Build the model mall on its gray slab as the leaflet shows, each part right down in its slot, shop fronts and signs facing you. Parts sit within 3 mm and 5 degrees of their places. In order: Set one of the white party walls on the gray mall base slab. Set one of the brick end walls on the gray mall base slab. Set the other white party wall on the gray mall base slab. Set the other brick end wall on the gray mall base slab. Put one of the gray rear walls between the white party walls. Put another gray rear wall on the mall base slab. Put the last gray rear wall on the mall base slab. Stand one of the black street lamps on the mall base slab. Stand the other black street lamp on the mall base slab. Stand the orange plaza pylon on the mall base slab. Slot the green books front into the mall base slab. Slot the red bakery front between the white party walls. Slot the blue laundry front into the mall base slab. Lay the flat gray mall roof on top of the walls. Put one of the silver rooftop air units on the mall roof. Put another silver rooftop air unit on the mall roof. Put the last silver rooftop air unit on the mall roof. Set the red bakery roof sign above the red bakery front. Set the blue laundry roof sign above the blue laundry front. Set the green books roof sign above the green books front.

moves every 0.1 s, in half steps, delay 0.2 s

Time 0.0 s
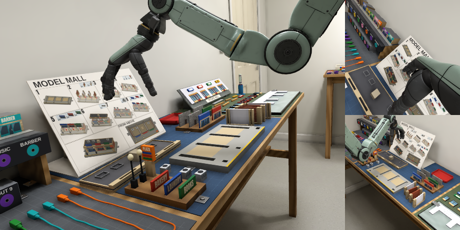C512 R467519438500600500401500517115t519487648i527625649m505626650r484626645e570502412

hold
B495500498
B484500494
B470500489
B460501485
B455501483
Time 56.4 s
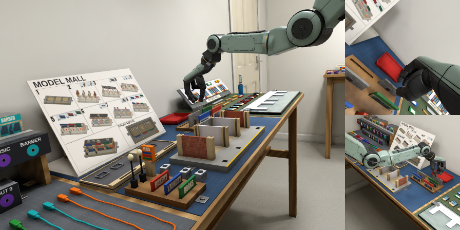C512 R525545539511597523417496555014t519540649i531572650m508572650r487548579e601487446

hold
R499512498
R499522498
R499532498
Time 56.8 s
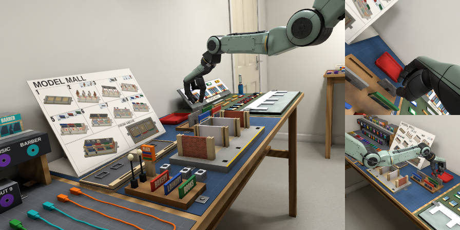C512 R525545538510597524417496555014t519540649i531572650m508572650r487548579e601487446

R499536498
R499534498
R500526500
R502516499
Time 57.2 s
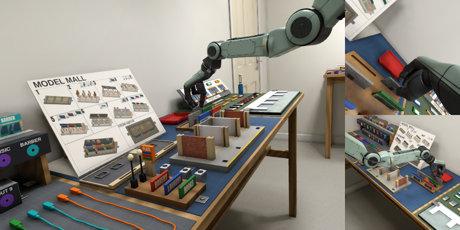C512 R524552538511597524417496555014t519540649i531572650m508572650r487548579e600486446

hold
hold
Rt500503500i499499500m500497500
Rt500506500i499495500m500494500
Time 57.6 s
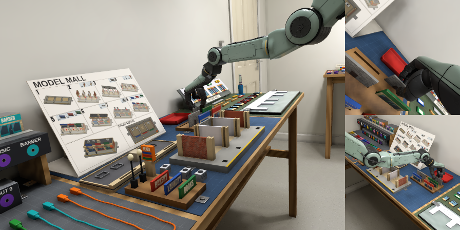C512 R524555538511597524417496555014t519540649i531572650m508572650r487548579e600486446

hold
Rt500506500i500495500m500494500
Ri500495500m500494500
Rt500501499i500495500m500499499
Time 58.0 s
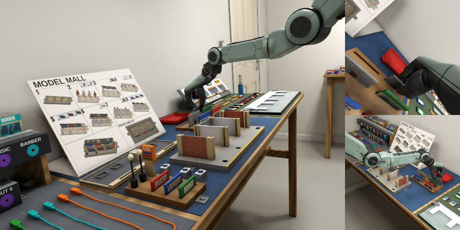C512 R524555538510597524417496555003t520545649i530568650m508567651r487548579e600486446

R500500500t500504499i500499500m500497499
Rt501510497i500499499m500496498r500500499
Rt501515496i499497498m499493497r500500496
Rt501516495i499494498m499492496
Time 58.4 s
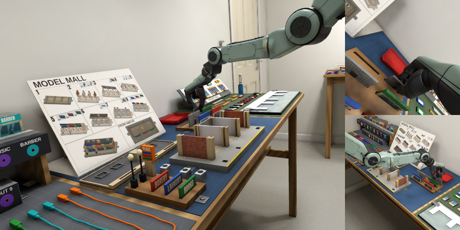C512 R524555538510597524417496555002t520545649i531566650m509565651r487548579e600486446

Ri499494498r500500496
Rr500500497
Rr500500497
Rr500501497
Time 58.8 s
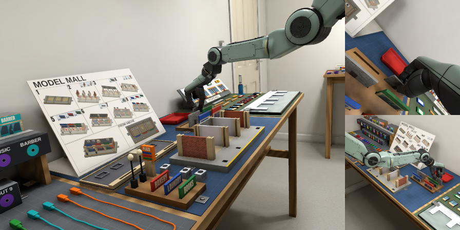C512 R524555538511597524417496555000t519546649i531566650m508565651r487548574e600486446

hold
R500496500r500501497
R500478500
R501458497r500501497
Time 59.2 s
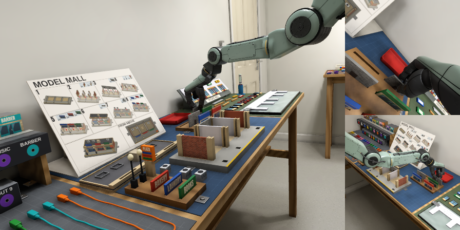C512 R524555538510597524417496555000t519546649i531566650m508565651r487549571e600486446

R501440487
R504428473
R507432455r500502499
R510446439500500500500
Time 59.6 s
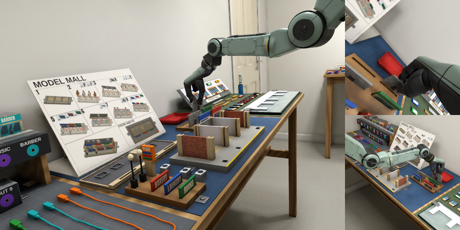C512 R525543535510597524417495555000t520546649i531566650m508565651r487550568e602490443

R514460422
R516470406500500500500
R516480396
R517488394500500500500
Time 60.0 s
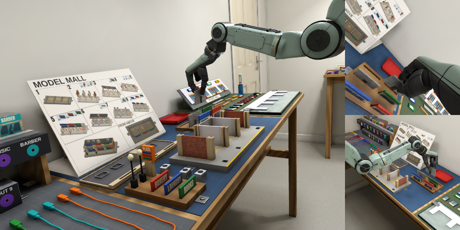C512 R528533519509596525417494555000t520546649i531566650m508565651r487552567e608499431

R517494394500498500500
R517498394
R517500394
R515504395500500500500
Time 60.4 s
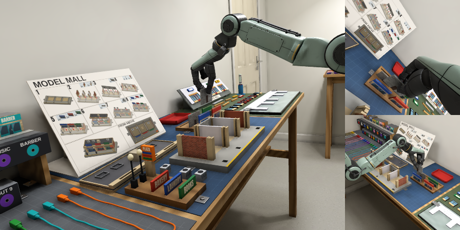C512 R531531496508596526416492554000t520546649i531566650m508565651r487552567e615508416

R513508410
R512510430
R506510458
R502510482
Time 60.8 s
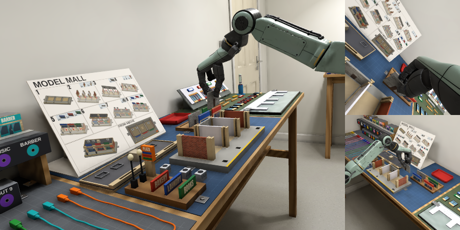C512 R535532476508596527416492554000t520546649i531566650m508565651r487552567e623513405

R500508496
hold
hold
Rt502514495i498494497
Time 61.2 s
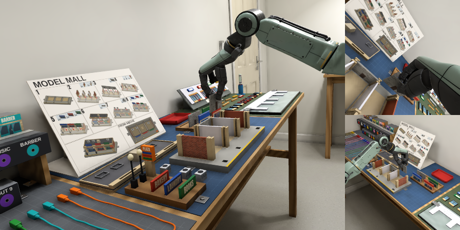C512 R535533474508596526416492554000t520546649i531566650m508565651r487552567e625513404

hold
hold
R498502501498496497500
R497504502496492491500
R498510501
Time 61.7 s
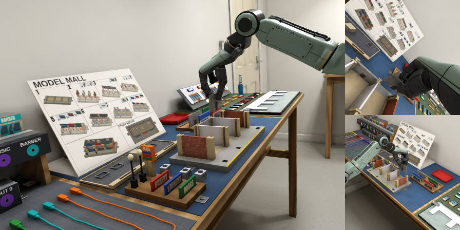C512 R535533474508596526416493554000t520547649i530566650m508565651r487552567e624513404

R498514501499498498500
R500516500
R500514500
R502516499
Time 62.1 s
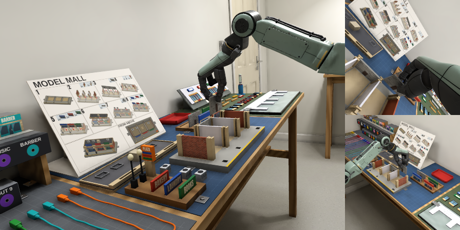C512 R535536475511596525414497551000t520547649i530566650m508565651r487552567e623513405

R500516500
R500510500
hold
hold
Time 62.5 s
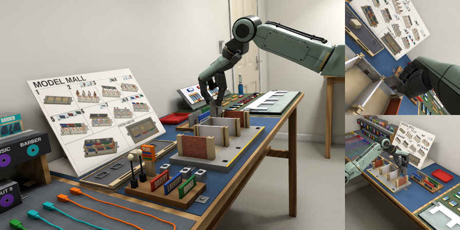C512 R535539474511596524414497551000t520547649i530566650m508565651r487552567e624513404

hold
R500512500
R500526500
R500536500
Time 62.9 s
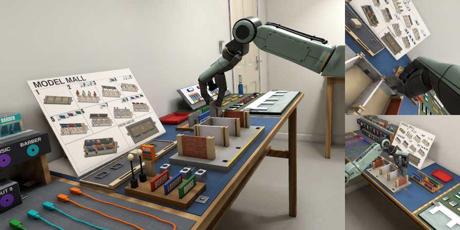C512 R535540474511596524414497551000t520547649i530566650m508565651r487552567e625513404

R500540500
R500538500
R500534500
R500522500
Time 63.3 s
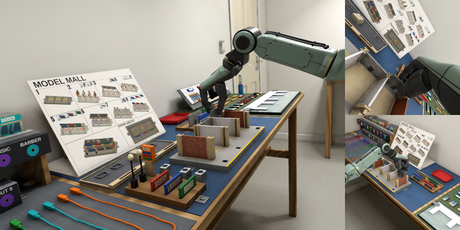C512 R535549474511596524414497551000t520547649i530566650m508565651r487552567e626514403

R500512500t501510497i499495498m499494497
R500506500t500504499i500498499m500498499
Rt500499500i500501500m500501500
hold
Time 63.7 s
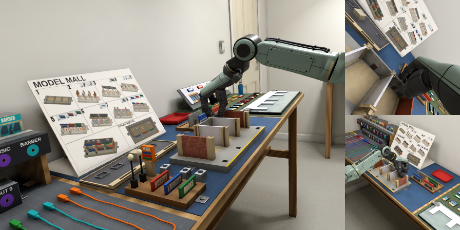C512 R535552475511596525414497551001t520546649i530566649m508565651r487552567e627514403

Rt500499500i500501500m500501500
Ri500501500m500501500
Rt500497500i500503500m500503500
Rt500494499i500506500m500507499r500498503
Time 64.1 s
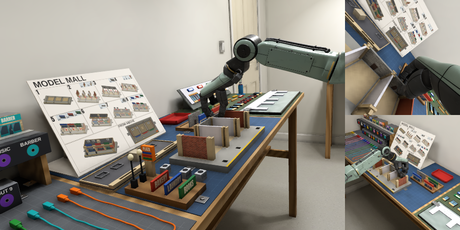C512 R535552475511596525414497551004t519544649i531568650m508567651r487552567e627514403

Rt500495499i500505500m500505499r500497507
Rt500498499i500502500r500497508
R500496500r500498507
R500478500t500501500i500499500r500499505
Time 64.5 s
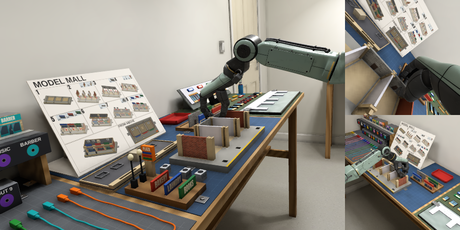C512 R535552474511596525414497551015t519539648i530573650m508573650r487549574e627514403

R498460501r500500504
R493448512
R484446527
R472460552500502500500
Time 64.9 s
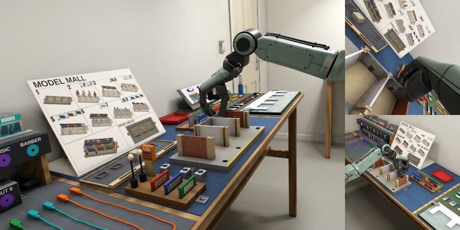C512 R534543476511596525414496551013t519540648i530572650m508573650r487548579e625513404

R460480574500504500500
R454496587501504502500
R453506590499504503500
R456514583499504503500
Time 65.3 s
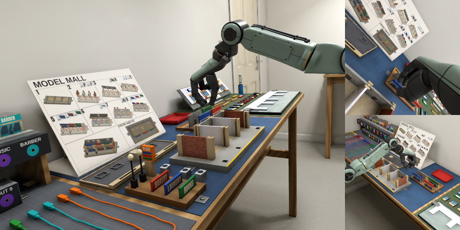C512 R526539490511596524415497553013t519540648i530572650m508573650r487548579e614508414

R461520573
R474522548
R486520526501502502500
R495514510
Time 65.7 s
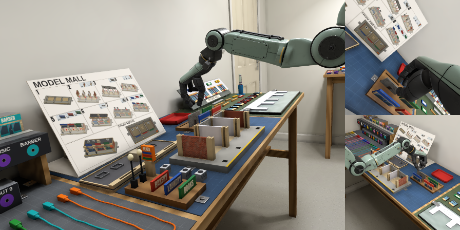C512 R518543505511597523416497554013t519540648i530572650m508573650r487548580e605501425

hold
hold
hold
R500510500
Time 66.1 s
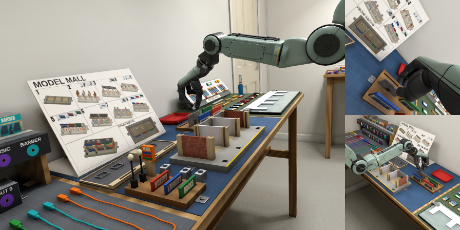C512 R517545507511597523417496555013t519540648i530572650m508573650r487548580e604500426

R500522500
R500532500
R500536500
R500534500
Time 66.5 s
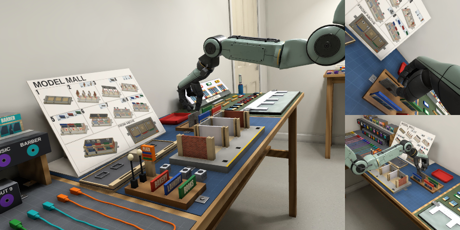C512 R517549507511597523417496555013t519540648i530572650m508573650r487548580e604500425

R500528500
R500516500501500502500
hold
hold
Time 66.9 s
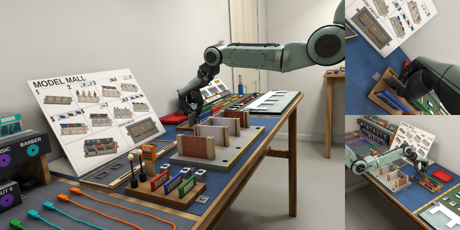C512 R517555507511597524417496555013t519540648i530572650m508573650r487548580e605501425

Rm500498500
Rt500503500i500496500m500495500
Rm500495500
Rt500503500i500496500m500495500
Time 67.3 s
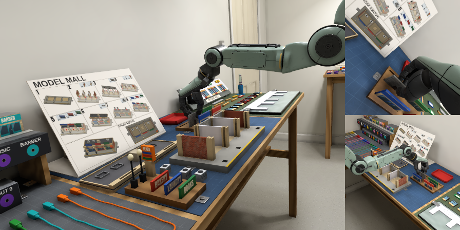C512 R517555507510597524417495555011t519541648i531572650m508571650r487548580e605501425

Rt500503500i500496500m500495500
Rt500503500i500496500m500495500
Rt500499500i500496500m500499499
Rt500501500m500498499
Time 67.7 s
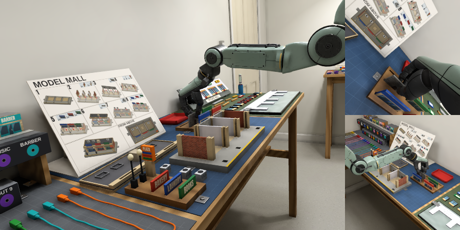C512 R517555507510597524417495555003t519544649i531566650m508565650r487548580e605501425

Rt501505498i500499499m499497498r500500499
Rt501511497i499498499m499495498r500500497
Rt501514496i499496498m499494498r500500496
hold
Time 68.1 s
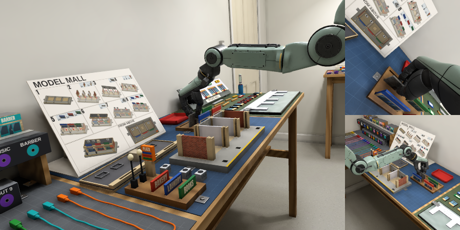C512 R517555507510597524417495555002t520544648i531565650m508564650r487548578e605501425

Ri499495498m500493497r500500497
Rr500500497
Rt501511496r500500497
R500496500r500501497
R499480498r500501497
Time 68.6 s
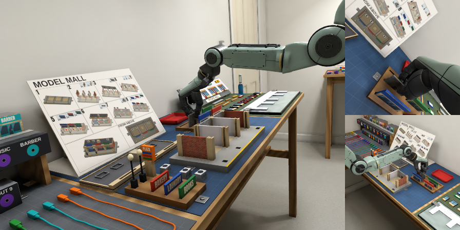C512 R517555507510597524417495555000t519545648i530565649m509564650r487549573e605501425

R500460496
R499444484r500501497
R497438469
R493440445
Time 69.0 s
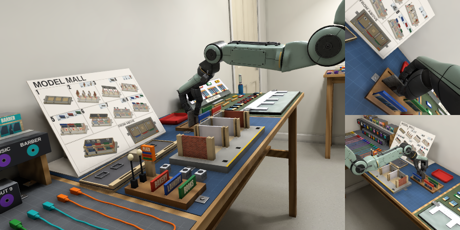C512 R517549506510597524417495555000t520545648i530565649m509564650r487550570e605501424

R489448424r500502499
R487456411502500499500
R487464406
R488474401500500500500
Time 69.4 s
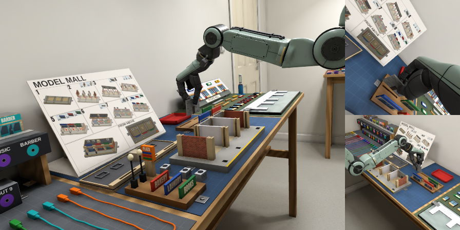C512 R515537493510597524417495555000t520545648i530565649m509564650r487551568e606504417

R487482399
R488490396500498500500
R485494395
R485498395
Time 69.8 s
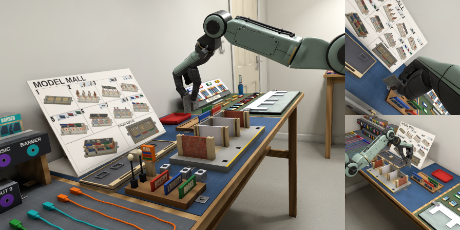C512 R513531471509596525417493555000t520545648i530565649m509564650r487552568e608507407

R486498397500500500500
R487502399
R487504403498500501500
R489508421
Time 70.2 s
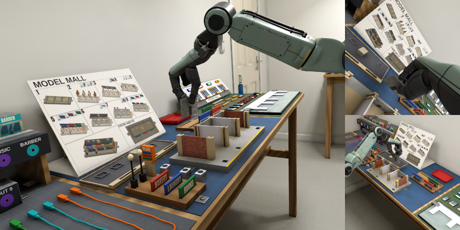C512 R510531449508596526416492554000t520545648i530565649m509564650r487552568e610509399

R492508443500498500500
R497508469
R499508491
R500504500
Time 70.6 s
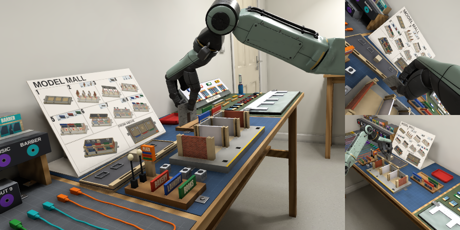C512 R508532433508596527416492554000t520545648i530565649m509564650r487552568e610510394

hold
hold
R498502501498496497500
R497504502498492494500
